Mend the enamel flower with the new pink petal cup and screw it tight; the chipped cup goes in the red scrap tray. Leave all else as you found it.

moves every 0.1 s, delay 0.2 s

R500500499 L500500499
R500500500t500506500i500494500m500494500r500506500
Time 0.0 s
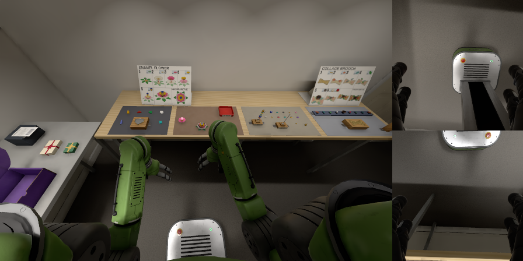C550 R521644321500600500400500497126t518426647i518574647m482574647r482426647e543610253 L448652311500600500600500504126t518574647i518426647m482426647r482574647e446613238

R500500501t500512500i500489500m500489500r500511500
R500502503t500511500i500489500m500489500r500511500
R500503505t500509499i500490499m500490499r500510499
R501504507t500506500i500489500m500489500r500511500
R501506509t500505500i500496500m500496500r500504500
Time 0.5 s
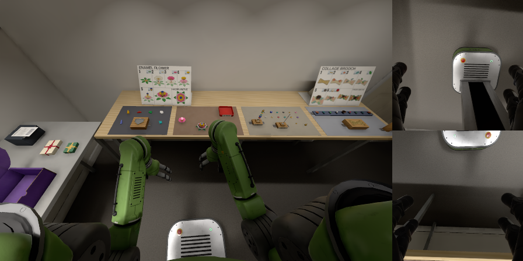C550 R521645322500600500400500497108t518438647i518562647m482562647r482438647e543610254 L448652311500600500600500504126t518574647i518426647m482426647r482574647e446613238

R500507511t500505500i500495500m500495500r500505500
R500508513t500500501i500495500m500495500r500505500
R501509513t500508502i500479500m500479500r500521500
R501509514t500501500i500499500m500499500r500501500
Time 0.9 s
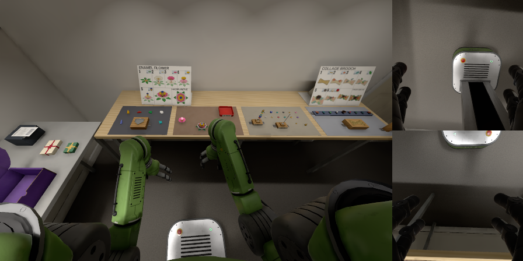C550 R521647326500600500400500497095t518444647i518555647m482555647r482445647e542612257 L448652311500600500600500504126t518574647i518426647m482426647r482574647e446613238

R501508513t500501499i500500499m500500499r500500499
R500507511t500499498i500509499m500509499r500491499e498502508
R500505509e499500506
R500504507t500501500i500503500m500503500r500497500e499500504
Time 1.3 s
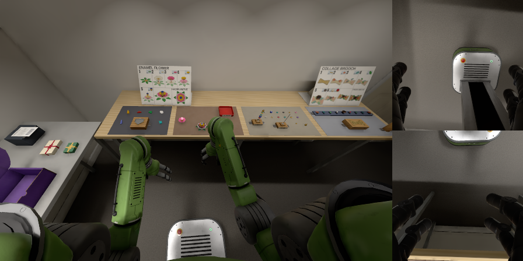C550 R521652332500600499400500496084t518447647i518547647m482547647r482453647e541615262 L448652311500600500600500504126t518574647i518426647m482426647r482574647e446613238

R501503504e500500502
R501501503e500499501 L500499499
R500501501e500499500
hold
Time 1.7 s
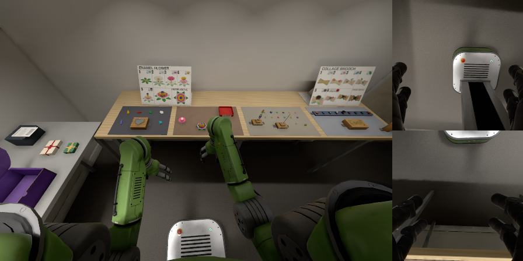C550 R522654336500600500400500496088t518448647i518552646m482552646r482448646e540615265 L448653311500600500600500504126t518574647i518426647m482426647r482574647e446613238

hold
hold
hold
hold
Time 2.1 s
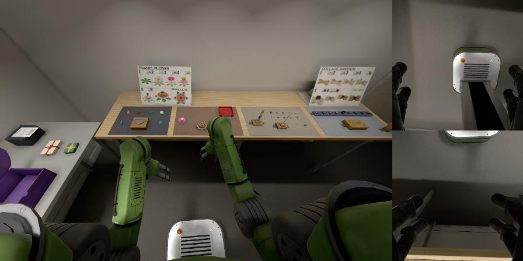C550 R522655336500600500400500497088t518448647i518552646m482552646r482448646e540615265 L448653311500600500600500504126t518574647i518426647m482426647r482574647e446613238

R501498498500501500500
hold
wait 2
B503500500
B510501500
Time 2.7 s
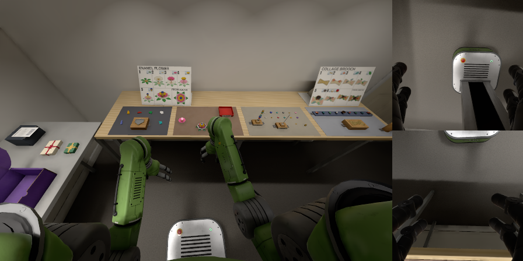C550 R522655336500600500400500497088t518448647i518552646m482552646r482448646e541615265 L448653311500600500600500504126t518574647i518426647m482426647r482574647e446613238

B520502500
B530504500
B539505500
B546505500
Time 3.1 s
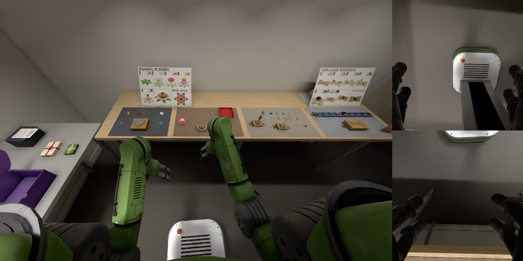C549 R522654337500600500400500497088t518448647i518552646m482552646r482448646e540615267 L448652312500600501600500504126t518574647i518426647m482426647r482574647e446613240

B552506500
B555506500
B557507500
R500500499 B556506500
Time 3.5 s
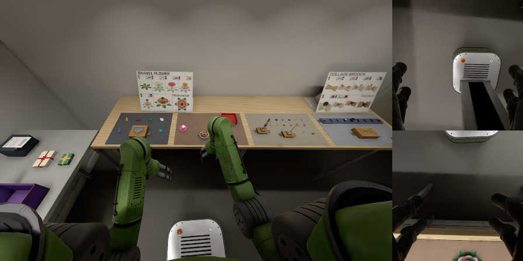C550 R522655336500600500400500497088t518448647i518552646m482552646r482448646e541615265 L448653311500600500600500504126t518574647i518426647m482426647r482574647e446613238

B554506500
B549506500
B544505500
B536504500
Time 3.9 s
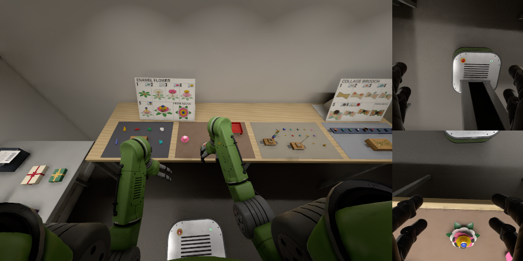C550 R522655335500600500400500497088t518448647i518552646m482552646r482448646e540615266 L448653311500600500600500504126t518574647i518426647m482426647r482574647e446613239

B528503500
B518502500
hold
hold
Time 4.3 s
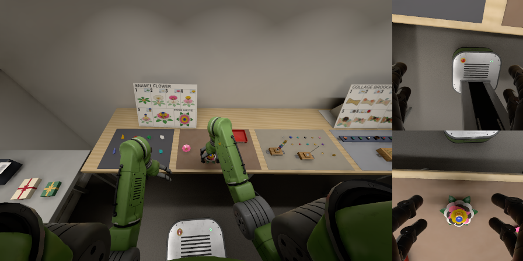C550 R522655335500600499400500497088t518448647i518552646m482552646r482448646e541615262 L448653310500600500600500504126t518574647i518426647m482426647r482574647e446613236

hold
hold
hold
hold
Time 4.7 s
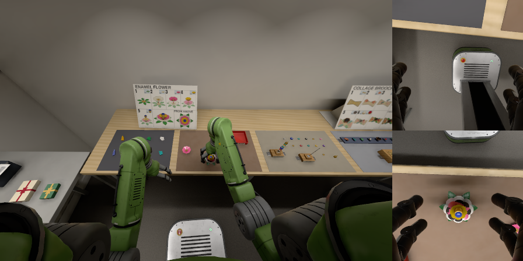C550 R522654336500600500400500497088t518448647i518552646m482552646r482448646e540615265 L448652311500600500600500504126t518574647i518426647m482426647r482574647e446613238

hold
hold
hold
hold
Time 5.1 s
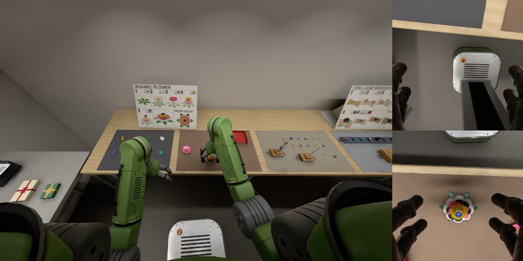C550 R522655336500600500400500497088t518448647i518552646m482552646r482448646e541615264 L448653311500600500600500504126t518574647i518426647m482426647r482574647e446613237

R500500499500502500500t500507500i500494500m500494500r500506500
R500501501500504500500t500512500i500489500m500489500r500511500
R501501501500508500500t500512500i500487500m500487500r500513500e500499499
R501501501500513500500i500488500m500488500r500512500
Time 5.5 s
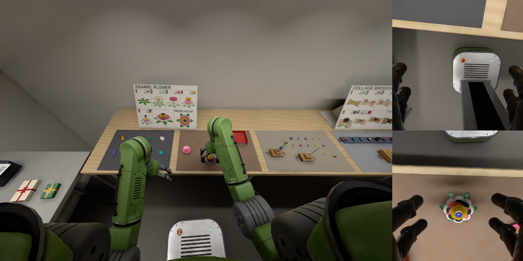C550 R522655336500600500400500498086t518449647i518551646m482551646r482449646e540615265 L448653311500600500600500504126t518574647i518426647m482426647r482574647e446613238

R501502501500517500500t500504500i500488500m500488500r500512500
R502503501501520500500t500504500i500488500m500488500r500512500
R502503502501523500500t500509500i500488500m500488500r500512500e500504501
R502504502500525500500t500512500i500488500m500488500r500512500
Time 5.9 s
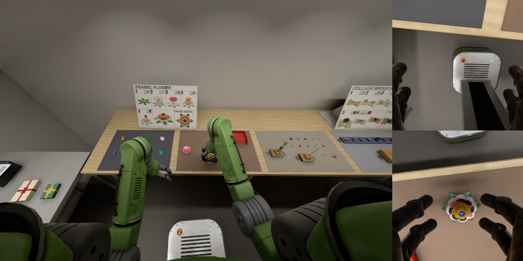C550 R522656336500600499401500516059t518461647i518536646m482536646r482464646e540616265 L448653311500600500600500504126t518574647i518426647m482426647r482574647e446614237

R502504503500527500500t500512500i500494500m500494500r500506500e500503502
R502504503500529500500t500512500i500495500m500495500r500505500e500504503
R502506503500531500500t500506500i500496500m500496500r500504500e500506504
R503506504501531500500t500501500i500498500m500498500r500502500
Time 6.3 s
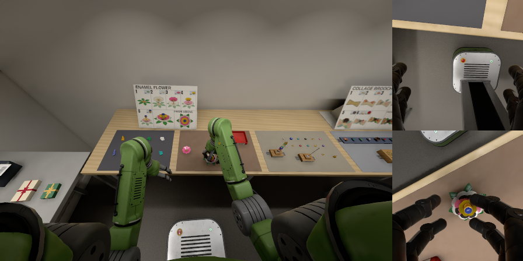C550 R523658338500600500414500551034t518473647i518523646m482523646r482477646e540618266 L448653311500600500600500504126t518574647i518426647m482426647r482574647e446614238

R503506505501532500500t500506498i500490498m500490498r500510498
R503506505500532500500t500502500i500499500m500499500r500501500e500504504
R502506504500531500500t500505499i500495499m500495499r500505499
R502505503500529501500t500498501i500503501m500503501r500497501
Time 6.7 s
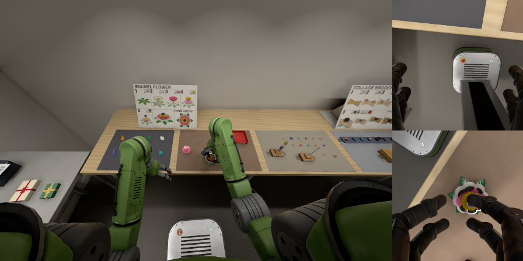C550 R524660340500600500446500584023t518480647i518519646m482519646r482481646e540620268 L448652311500600500600500504126t518574647i518426647m482426647r482574647e446613238

R502504503501528500500m500503501r500497501
R502503503501527500500i500503501
R502503502500524500500
R502503501500521500500
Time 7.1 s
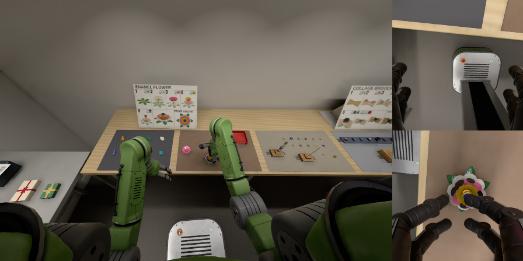C550 R525663342500600500488500599020t518482647i518517646m482517646r482483646e540623270 L448653311500600500600500504126t518574647i518426647m482426647r482574647e446613237

R501502501500518500500
R501502501500515500500
R501501501500510500500
R501500500501506500500
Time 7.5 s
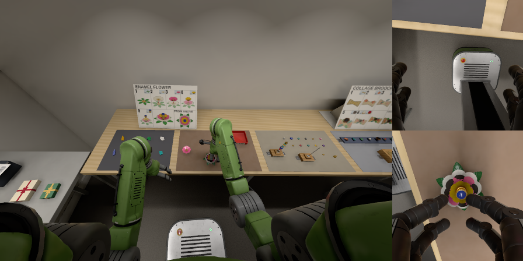C550 R525665343500600500523500597022t518481647i518518647m482519647r482481647e540626272 L448653311500600500600500504126t518574647i518426647m482426647r482574647e446613237

R500500499501503500500
hold
hold
hold
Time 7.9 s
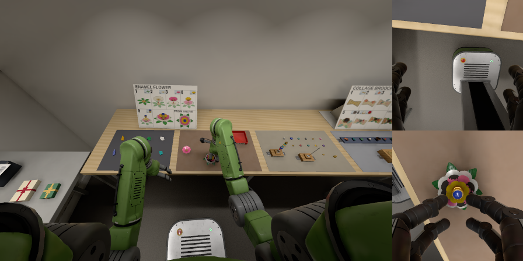C550 R526665343500600500531500595022t518481647i518518647m482519647r482481647e540626271 L448653311500600500600500504126t518574647i518426647m482426647r482574647e446613237

R500504498500504500500
R499508497500509500500
R499508498500511500500
R500506499500510500500t500504500i500497500m500497500r500503500
